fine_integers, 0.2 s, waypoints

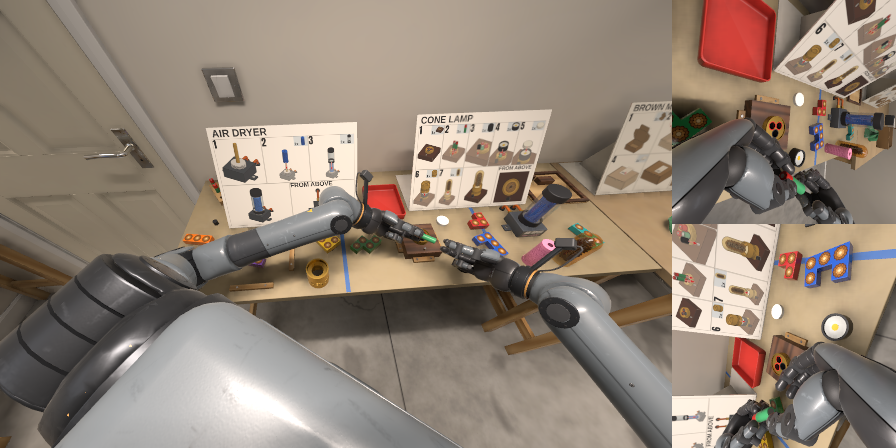R 504 -68 129, 2 100 -1, 57 -2 -82, 28, tips 17 25 124, 26 69 125, 6 70 125, -13 40 67. L 504 15 130, 0 -100 0, -58 0 82, 4, tips 17 -36 123, 24 -58 125, 6 -56 124, -14 -43 57. Base. Head 28 52. Camera 117 35 587, 54 29 -79, 48 -88 0
50428,-6828,12935,-15305,-4672,-4920,2817,1704,2480,12378,2555,6927,12480,560,6967,12460,-1307,3999,6708,50356,1452,12978,15184,-4853,4819,444,1688,-3584,12307,2444,-5751,12467,560,-5603,12404,-1355,-4272,5653,0,0,0,4960,9047

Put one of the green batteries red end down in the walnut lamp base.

50103,-5100,13200,-15507,-4544,-5047,2750,1694,2469,12380,2560,6890,12481,560,6873,12459,-1309,3998,6718,50343,1484,12997,15180,-4855,4825,0,1805,-4893,11870,2354,-5100,12217,560,-5019,12152,-1339,-4236,5682,1,1,4,4957,9046
